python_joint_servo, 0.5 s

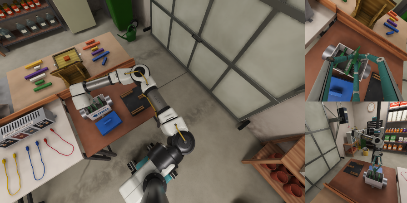R joints 103 15 -103 82 -114 73 -10, 699 29 1019, 58 -8 -81, -12 -99 1, 14, tips 0 -13 201, 11 7 201, -11 7 201. Torso joints 384. Camera 44 -45 1888, 33 -29 -90, -65 -76 0
arm.servo_j([1.789, 0.261, -1.797, 1.432, -1.983, 1.277, -0.180])
arm.gripper.move(0.014)
arm.move_thumb(0.000, -0.013, 0.201)
arm.move_index(0.011, 0.007, 0.201)
arm.move_middle(-0.011, 0.007, 0.201)
torso.move(0.384)

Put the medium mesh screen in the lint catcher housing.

arm.servo_j([1.705, 0.233, -1.876, 1.449, -2.109, 1.211, -0.058])
arm.gripper.move(0.000)
arm.move_thumb(0.000, -0.006, 0.199)
arm.move_index(0.007, 0.002, 0.199)
arm.move_middle(-0.006, 0.002, 0.199)
